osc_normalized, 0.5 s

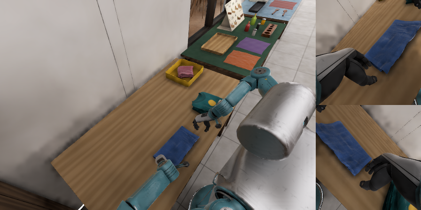R 380 -139 876, -16 3 -99, 94 30 -14, 35, tips 15 22 124, 21 72 125, 4 72 125. L 367 182 874, -15 -8 -99, -97 20 13, 36, tips 15 -21 124, 21 -72 125, 4 -72 126. Base. Camera 134 378 1719, 52 -42 -75, -69 -72 -7

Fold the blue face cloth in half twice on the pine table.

[0.000, 0.000, 0.000, 0.000, 0.000, 0.000, 0.27, 0.000, 0.000, 0.000, 0.000, 0.000, 0.000, 0.000, 0.000, 0.000, 0.013, -0.191, -0.123, 0.086, -0.073, 0.152, 0.48, 0.001, -0.047, -0.005, -0.005, 0.038, -0.007, 0.000, 0.027, -0.005, 0.000, 0.000, 0.000]
